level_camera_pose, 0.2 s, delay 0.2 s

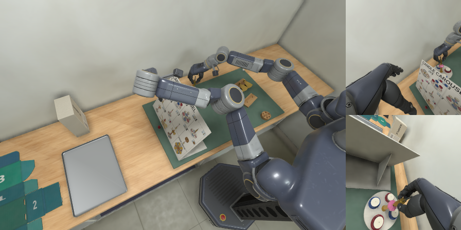R 168 805 727, 0 100 0, -99 0 10, 8, tips 15 33 124, 24 56 126, 6 57 125, -10 43 56, -22 42 51. L -44 563 471, 17 97 15, 28 10 -96, 96, tips 15 12 123, 21 -106 124, 4 -106 125, -13 -107 122, -28 -104 102. Base. Camera 981, 3 86 51, 100 -4 0
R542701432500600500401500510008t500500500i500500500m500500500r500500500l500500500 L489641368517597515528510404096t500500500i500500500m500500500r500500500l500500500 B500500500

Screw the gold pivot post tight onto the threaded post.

R542703431500600500401500510000t502515496i498491497m500493497l501499501
